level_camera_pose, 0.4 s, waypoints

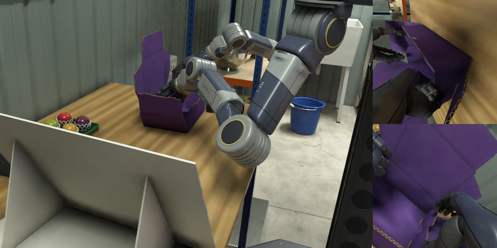R 28 408 1340, -15 99 8, -97 -16 18, 69, tips 14 6 124, 21 89 126, 4 91 126, -12 90 122, -27 90 109. L -63 440 1155, -76 64 8, -27 -21 -94, 0, tips 15 -41 124, 21 -55 126, 4 -53 125, -13 -49 122, -27 -51 110. Base. Camera 1280, 2 38 92, 100 -6 0
R507602585485599508403484518069t500500500i500500500m500500500r500500500l500500500 L484610539424564508473479406000t500500500i500500500m500500500r500500500l500500500 B500500500

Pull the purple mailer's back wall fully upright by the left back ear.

R507604585484598508403483518070t501499501i500499500l500502499 L485612539424564508472479406000t502482493i500510496m500504498r501502499
